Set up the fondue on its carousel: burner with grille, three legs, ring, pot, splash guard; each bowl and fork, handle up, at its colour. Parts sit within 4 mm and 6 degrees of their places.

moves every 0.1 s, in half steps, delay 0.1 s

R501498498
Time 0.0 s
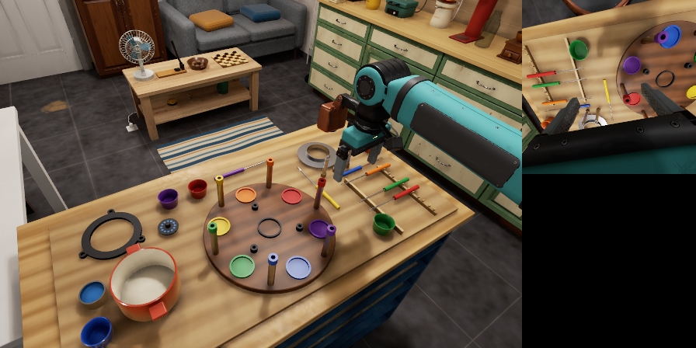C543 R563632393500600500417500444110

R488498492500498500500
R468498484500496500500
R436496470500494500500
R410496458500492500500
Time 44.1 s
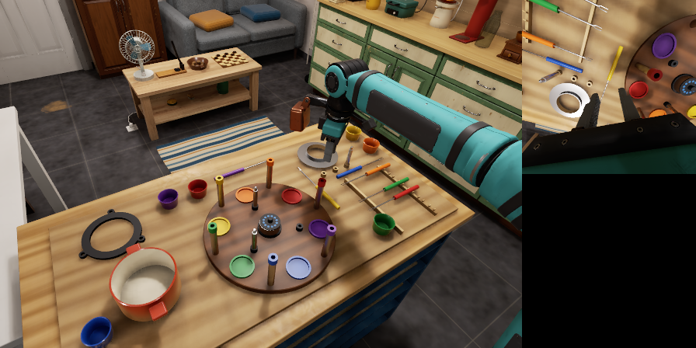C543 R558645426500600499456499410034

R587516597
R585516596
R583516592
R567516577
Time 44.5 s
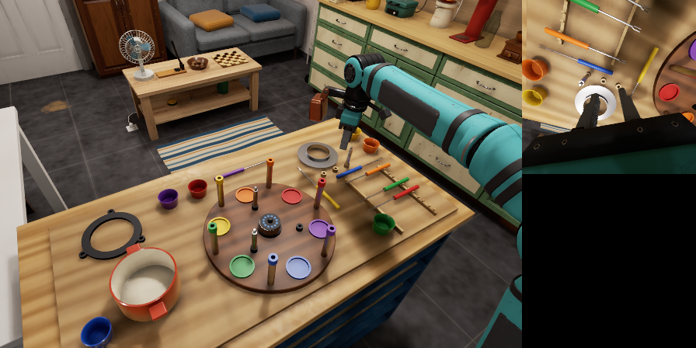C543 R573649444500600499456499410034

R551512557
R528506530
R514500512
hold
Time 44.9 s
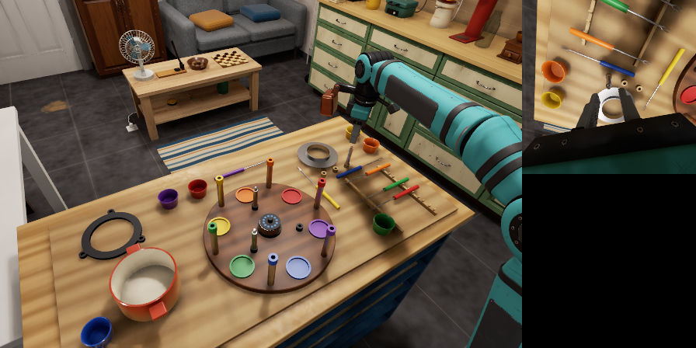C543 R580650451500600500456500410034

hold
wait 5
R496496495
hold
hold
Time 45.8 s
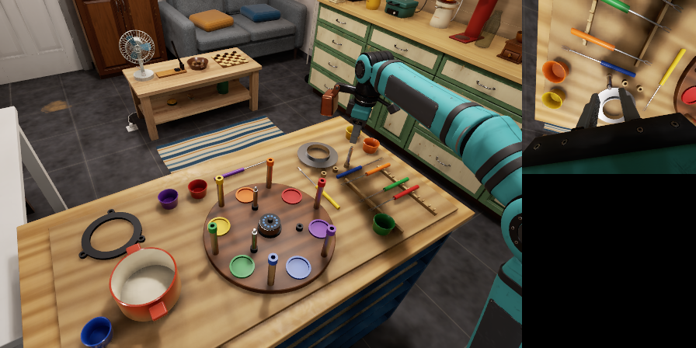C543 R580650451500600500457500410034

hold
hold
R499516497
R499536497
R499560497
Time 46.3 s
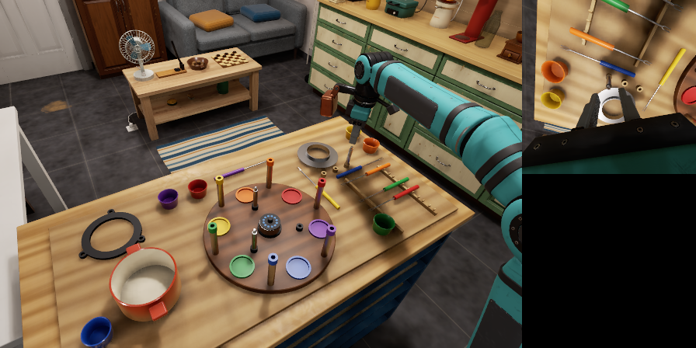C543 R579653451500600500457500410034

R499570497
R499570497502500501500
R499558497
R499540497
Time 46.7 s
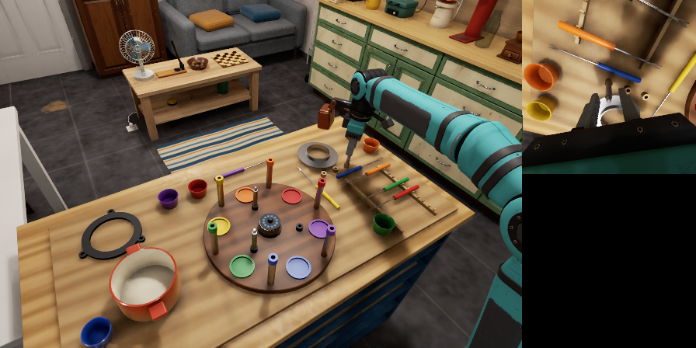C543 R579665451500600500457500410034

R499524497
hold
R499502497
hold
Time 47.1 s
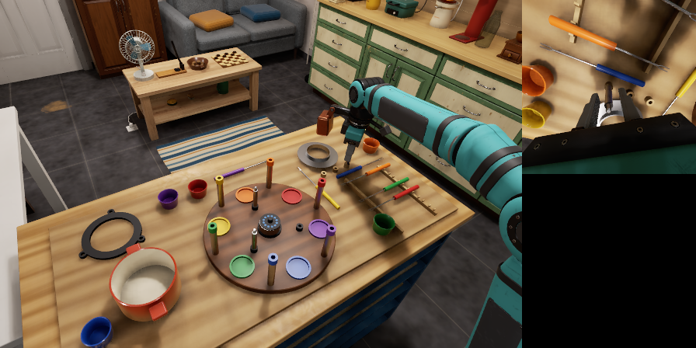C543 R579669451500600500457500410034

hold
R499498497500500500466
hold
hold
hold
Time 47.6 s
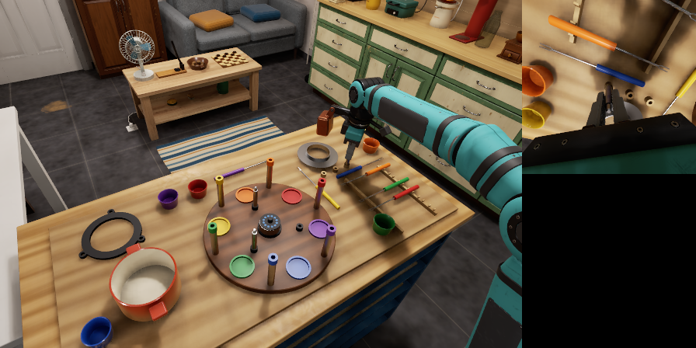C543 R579669451500600500457500410011

R501488498
R499468497
R492448490
R479436477
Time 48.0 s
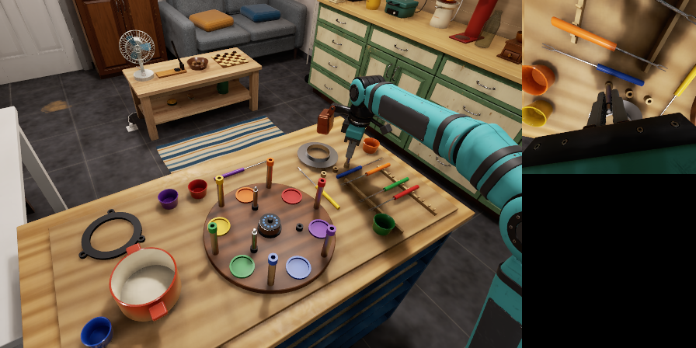C543 R579665451500600500457500410011

R457440456
R432458432
R414474413
R405484404
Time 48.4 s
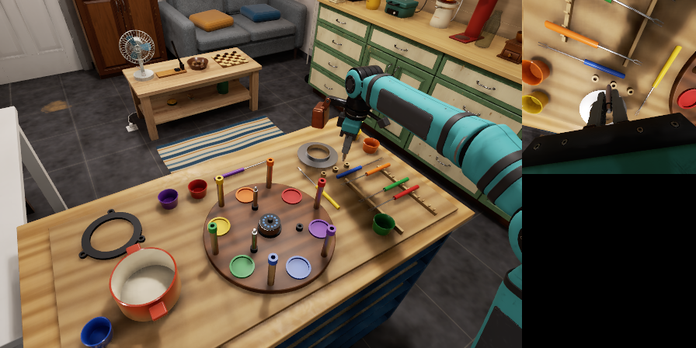C543 R569657441500600500457500410011

R405484404
R406486403
R406486403
R407486401
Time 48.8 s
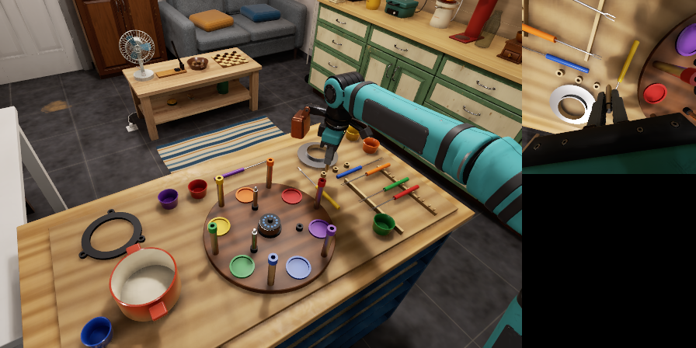C543 R552655425500600501457501410011

R412486397
R420486393
R435488384
R452492376
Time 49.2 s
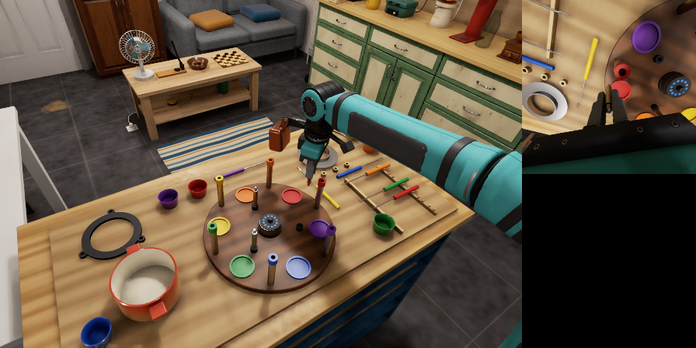C543 R537653407500600501457501410011

R469498372
R481506371
R489518392
R495534430
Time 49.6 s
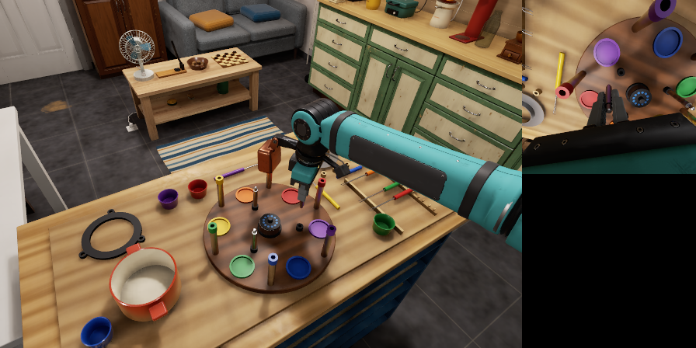C543 R532654385500600501457501410011

R500538467
R502526489
hold
R501498498
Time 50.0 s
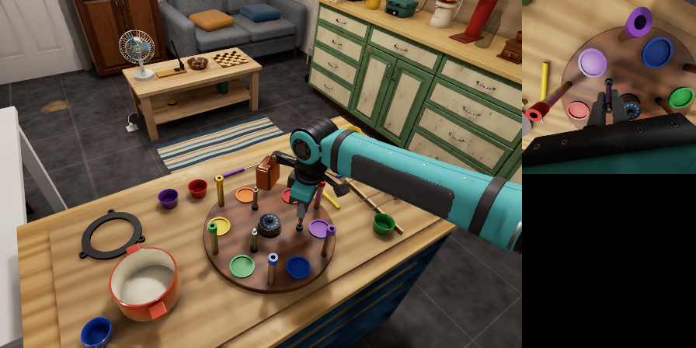C543 R532660381500600500456500410011

R501498498
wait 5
R503498499
R504498501
hold
hold
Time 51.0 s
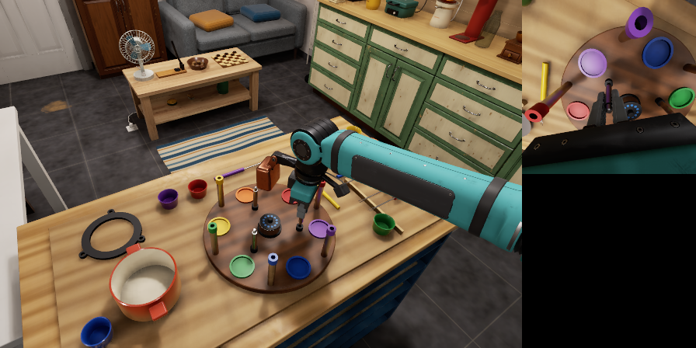C543 R532660381500600500457500410011

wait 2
R501502498
R501506498
R501510498
R500510500
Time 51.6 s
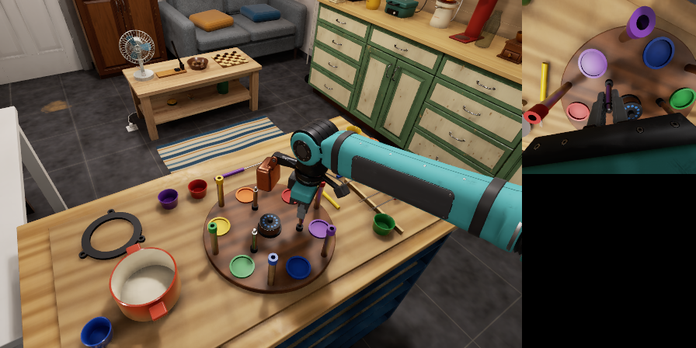C543 R532661381500600500457500410011

R500510500
R501510498
R501512498
R501512498
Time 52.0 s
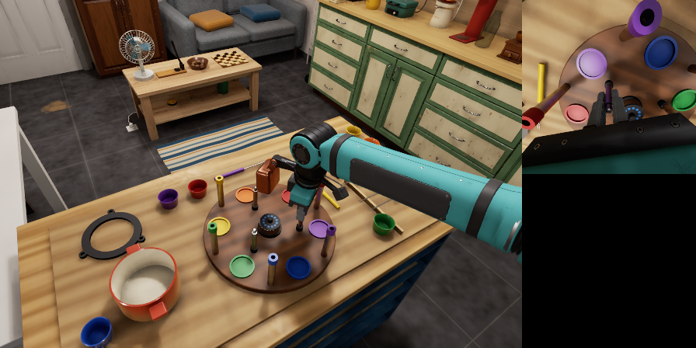C543 R532664381500600500457500410011

R501510498
hold
hold
hold
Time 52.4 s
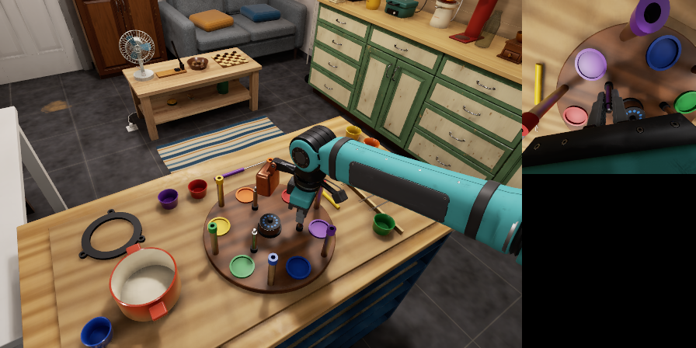C543 R532665381500600500457500410011

R503498499499500502517
hold
hold
hold
hold
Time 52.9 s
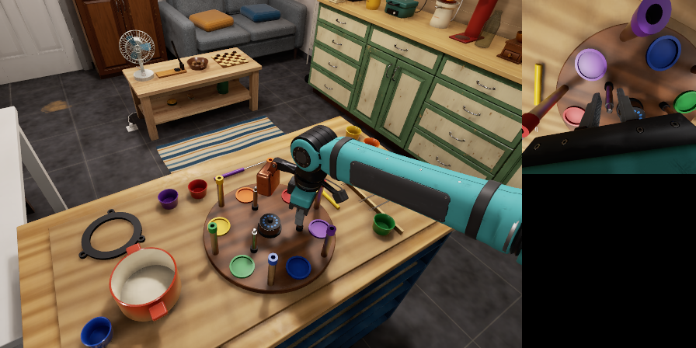C543 R532665381499600500457499410028

hold
R501476498
R501452498
R498426499
R490418501
R458432502
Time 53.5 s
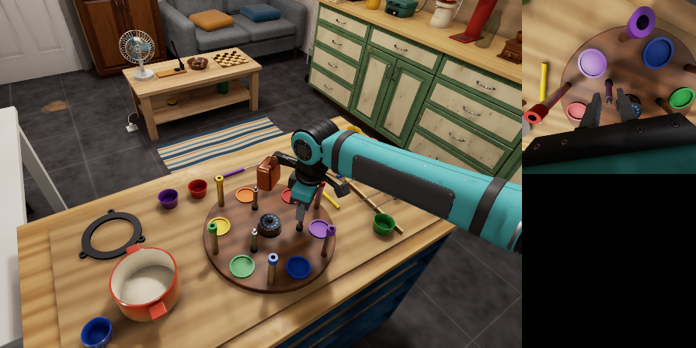C543 R532657381499600500457500410028

R426452504
R393484507501498498500
R377504508501498498503
R370518509500496500500
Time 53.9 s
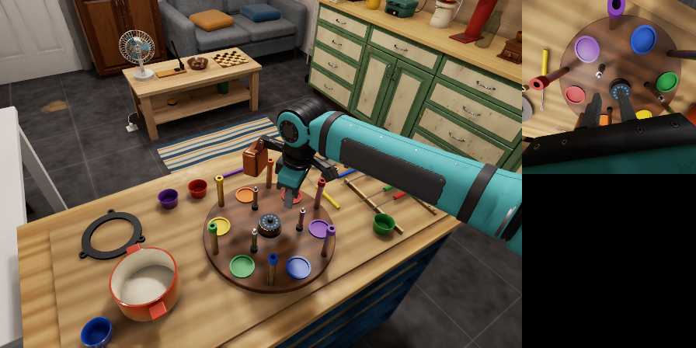C543 R519649382500600500457500410029

R369520507
R369522507
R371522507501498503500
R371522507
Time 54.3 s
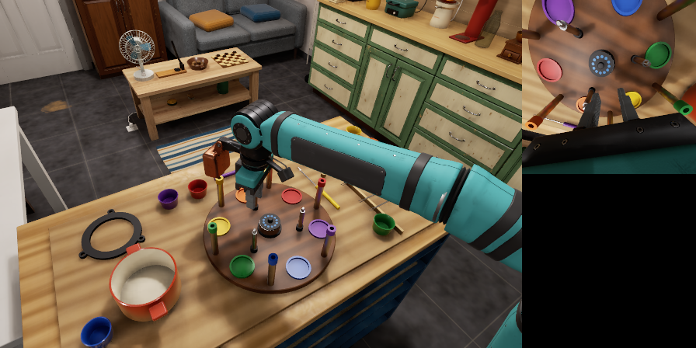C543 R495653384500600500458500409031

R371520507500496500503
R370520509
R370520509500496500500
R372520510
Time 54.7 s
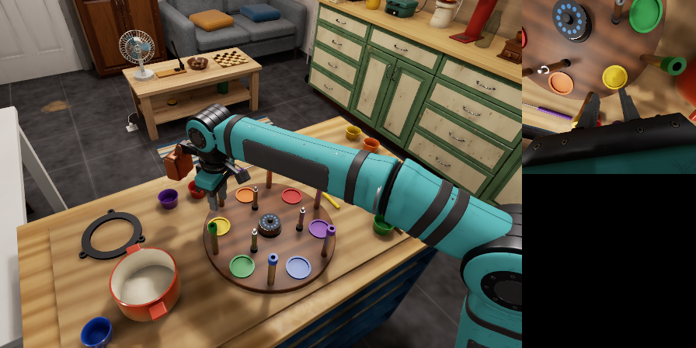C543 R472658386501600500460500408034

R372520510501498503503
R372522510499498502500
R370522509
R370520509500496500500
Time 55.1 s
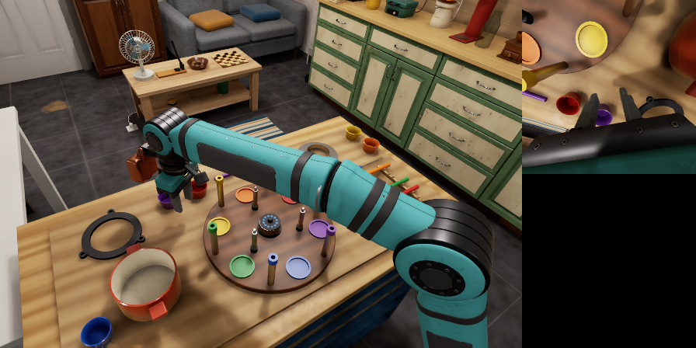C543 R449662388500600500462500408037

R370520509
R373520508
R379520510499498502503
R399516505
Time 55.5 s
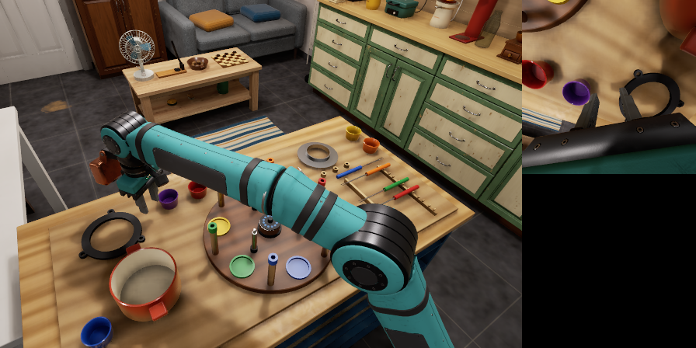C543 R425666390501600500463500407037

R425512506
R458504502
R483498501
hold
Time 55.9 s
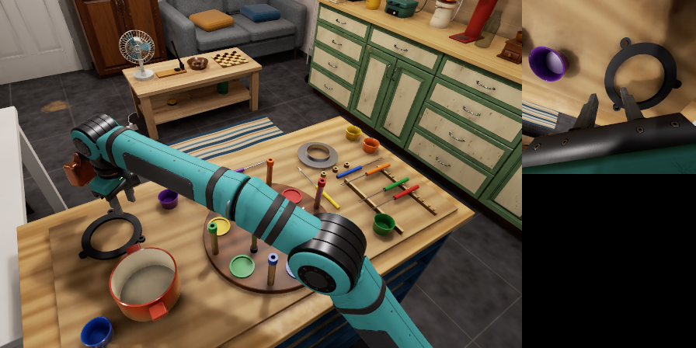C543 R412668391500600500464500407040

hold
hold
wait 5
R504496501
hold
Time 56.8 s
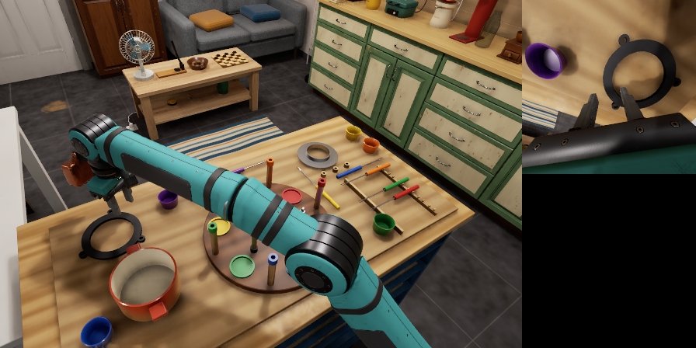C543 R412668391500600500464500407040

hold
hold
R503514499
R503532499
R503550499
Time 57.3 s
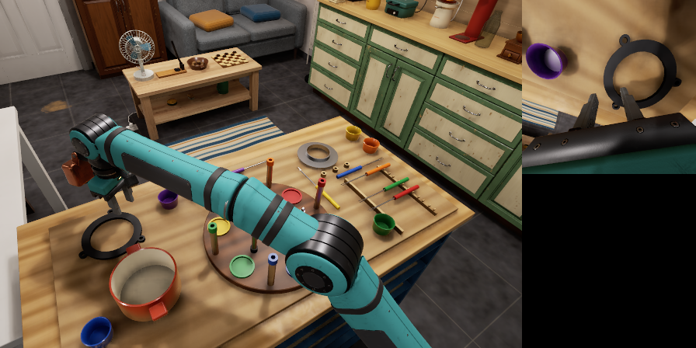C543 R412669391500600500464500407040

R503552499
R503542499
R503526499502498501500
R503512499
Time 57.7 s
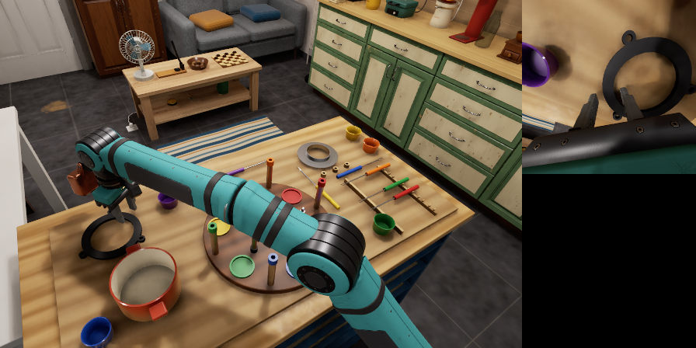C543 R412678391500600500464500407040

hold
R501498498500500500500
hold
hold
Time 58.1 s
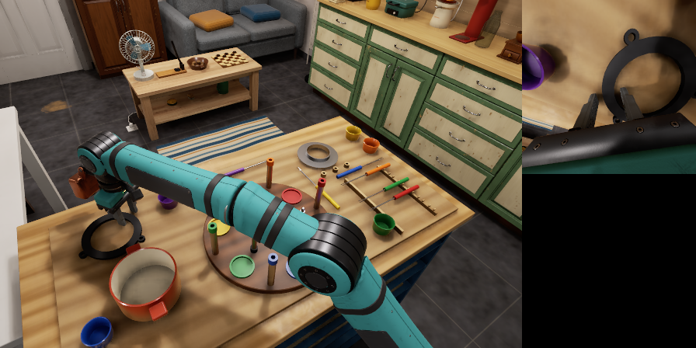C543 R412680391500600500464500407040

R503496499500500500460
hold
hold
hold
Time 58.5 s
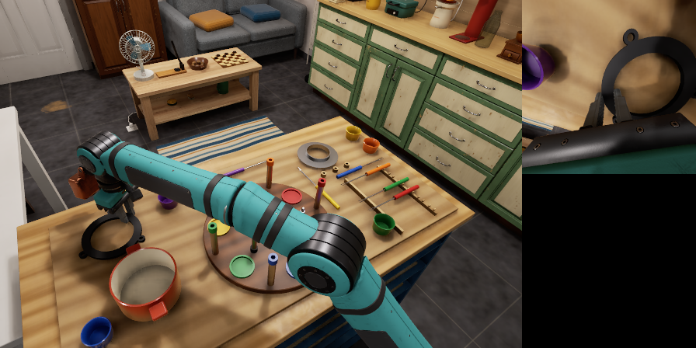C543 R412680391500600500464500407017

R503492499
R506472499
R513446502
R541422503
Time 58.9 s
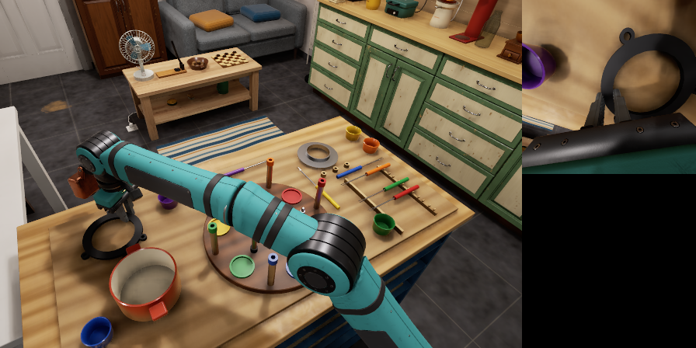C543 R412677391500600501464501407017

R575412506499498502500
R603414510
R618418510497496501500
R623426513
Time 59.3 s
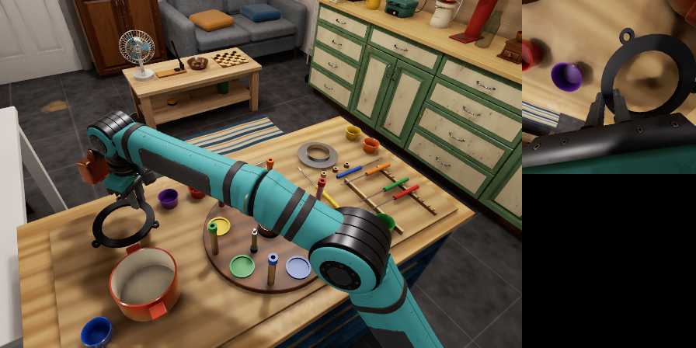C543 R428662393500600501466501406016

R624430511497496501500
R625432513
R627432511499496502500
R627436511
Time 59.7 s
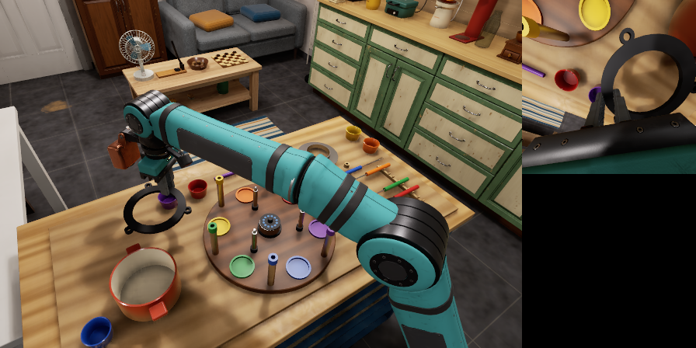C543 R449651395500600501468500405016

R629440510498496499500
R632450510498496499500
R635460509497494501500
R638478509499494502500
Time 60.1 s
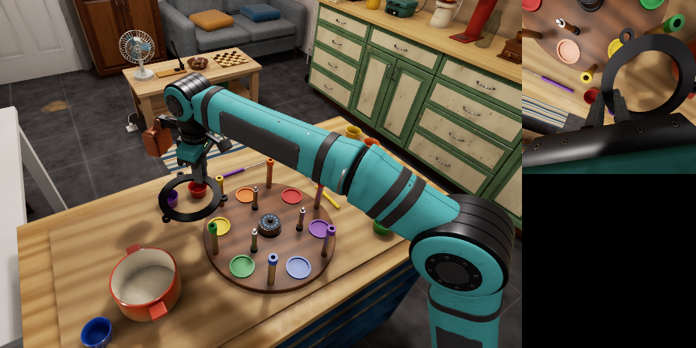C543 R472643396500600501471500404016

R640492508499494502500
R641502504498492499500
R641506504498492499500
R638510501498492499500
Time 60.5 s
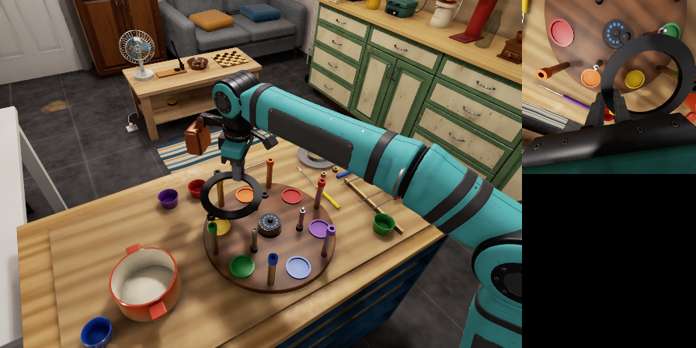C543 R496643397500600500475500403016

R630516501500492500500
R595530500
R556540498
R520534499
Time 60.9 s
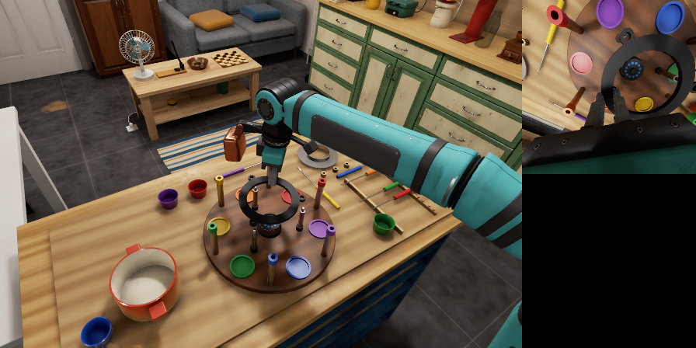C543 R515649397499600501479501402016

hold
R501500498497500501500
hold
hold
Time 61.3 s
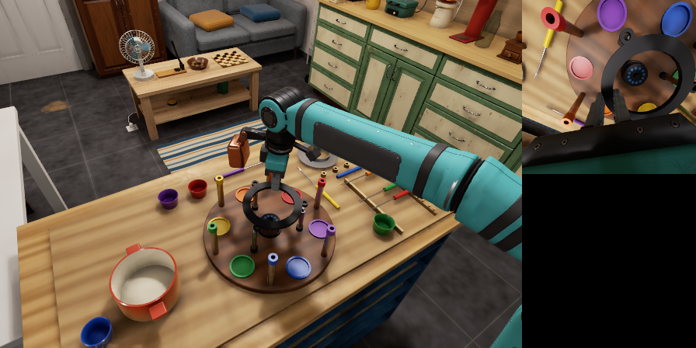C543 R515651397500600501479501402016

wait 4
R501496498
hold
hold
R502498497496502502500
R503502495493508503500
R503506495491510503500
R504508498
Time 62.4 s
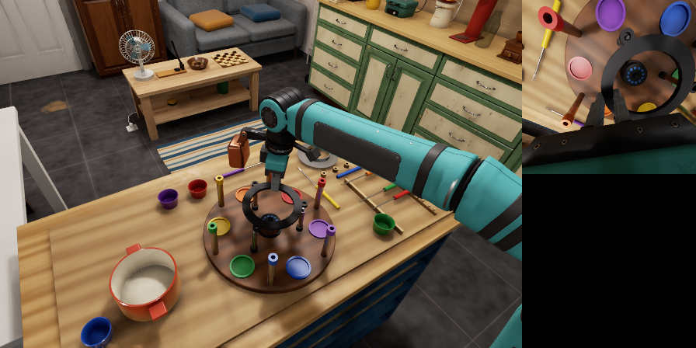C543 R515652397499600499476499403016

R504508498
R502508497
R502508497
R501510498
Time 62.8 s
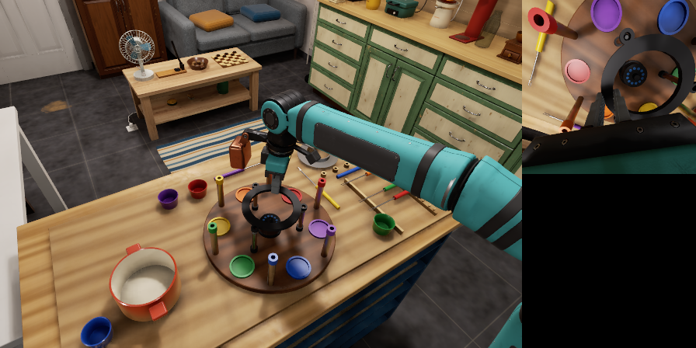C543 R515654396498600497474497403016

R501510498
hold
hold
hold
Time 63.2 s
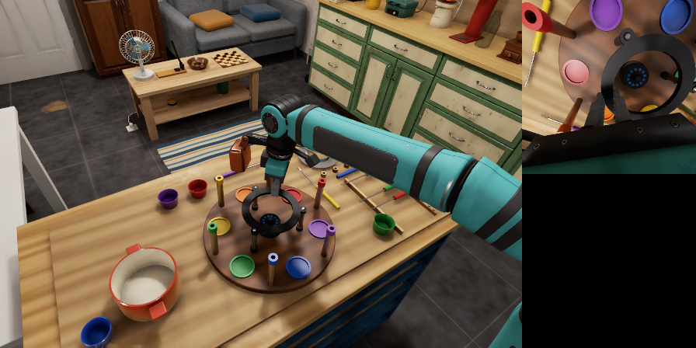C543 R515656396499600497474497403016

R501498498500502500515
hold
hold
hold
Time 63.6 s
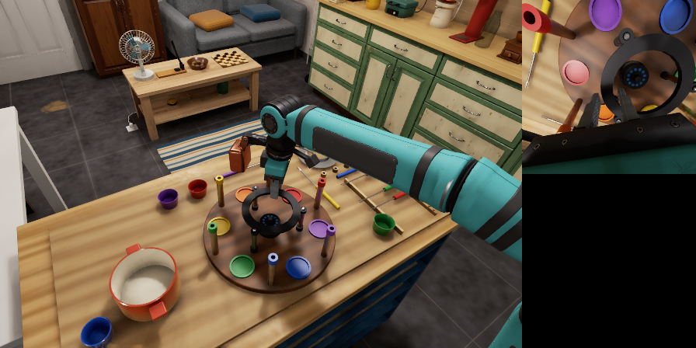C543 R515656396499600497473497404031

hold
R503498499
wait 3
R499476497
R494454494
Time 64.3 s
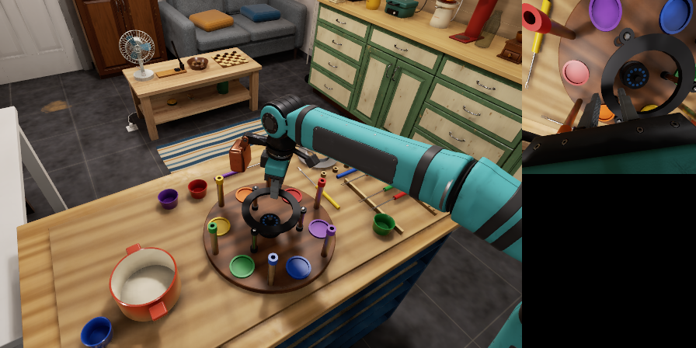C543 R515656396499600497473497404031

R470440480
R440444463502498501500
R411460447503498499500
R397472438
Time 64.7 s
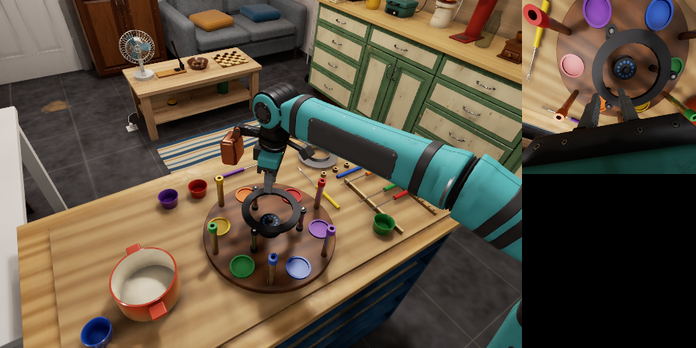C543 R507647392499600498474497403031

R391480433
R391484433500498500497
R390488431
R391494429502498501500
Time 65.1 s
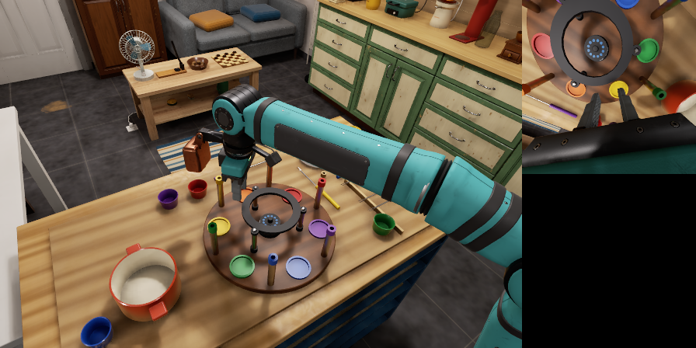C543 R487644380499600498475498403028

R392500427502498501500
R395508427
R397516428500498500500
R398522426500498500500
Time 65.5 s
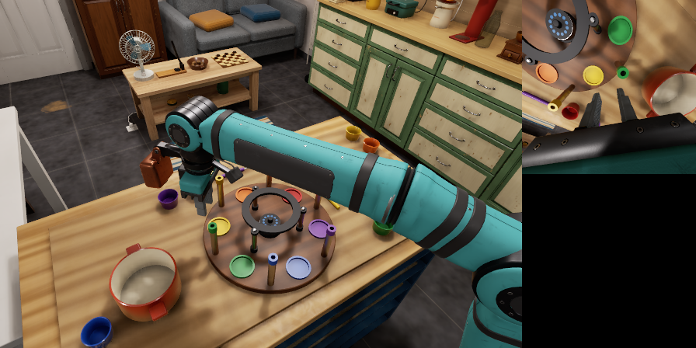C543 R467645368500600500476500403028

R400526426500496500500
R407528427
R422524440
R443520456502498501500
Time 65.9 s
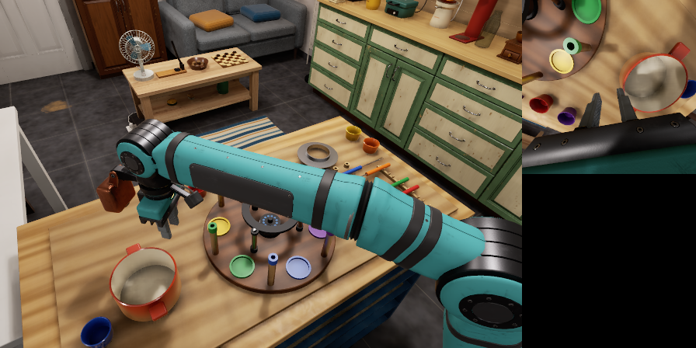C543 R450650355500600500478500403028

R469510475
hold
R501496496499500502500
R503496499
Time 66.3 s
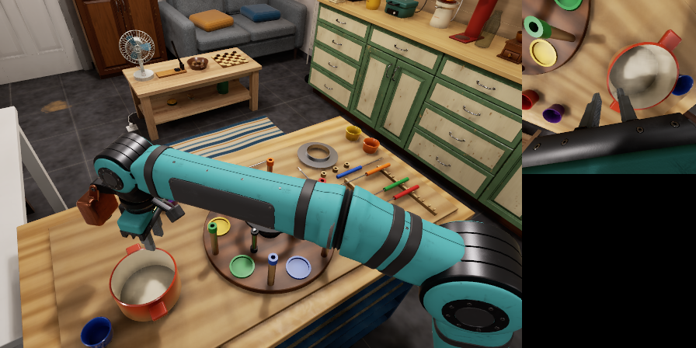C543 R446652352500600501478501402028

hold
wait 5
R504496501
hold
hold
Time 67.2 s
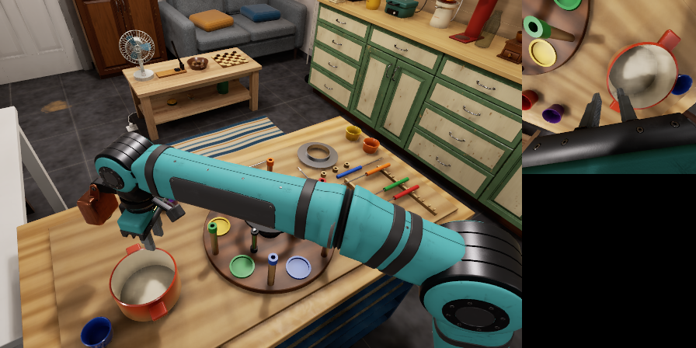C543 R446652352500600500478500402028

hold
R503514499
R501532498
R501554498
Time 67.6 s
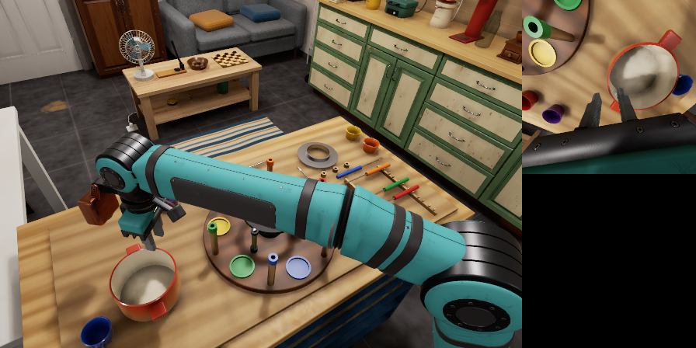C543 R446654352500600500478500402028

R501564498
R503560499
R503550499
R503534499
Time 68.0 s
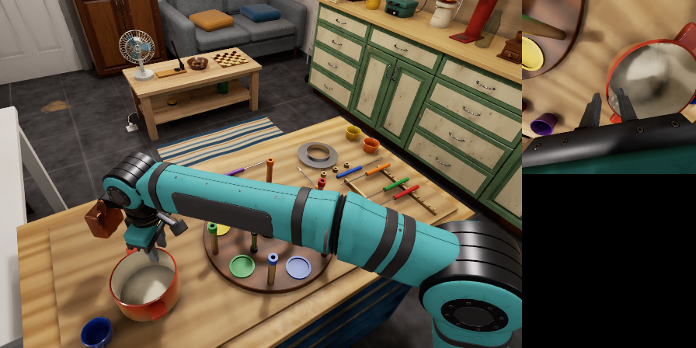C543 R446665352500600500478500402028

R503520499
R503508499
R503502499
hold
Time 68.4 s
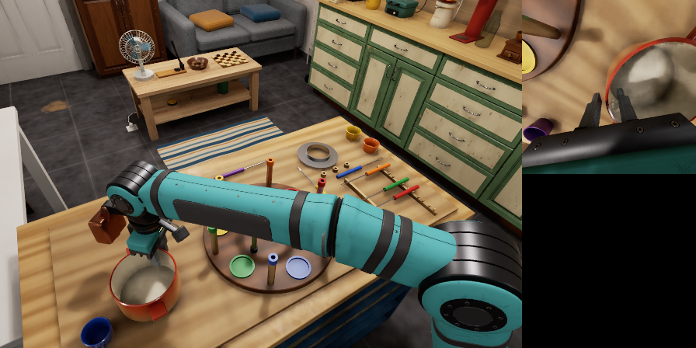C543 R446668352500600500478500402028

hold
hold
R503496499500500500471
hold
hold
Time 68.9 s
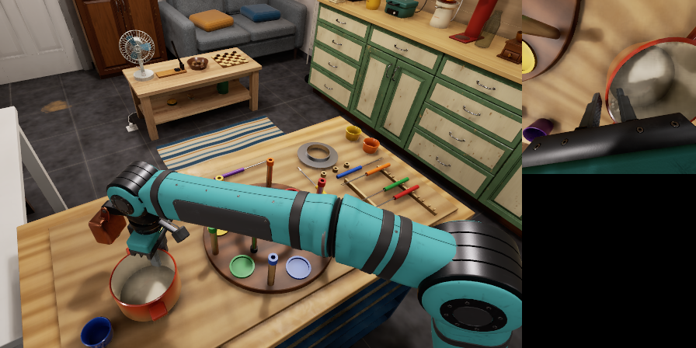C543 R446669352500600500478500402006

hold
R500494500
R503478499
R506456502500502500500
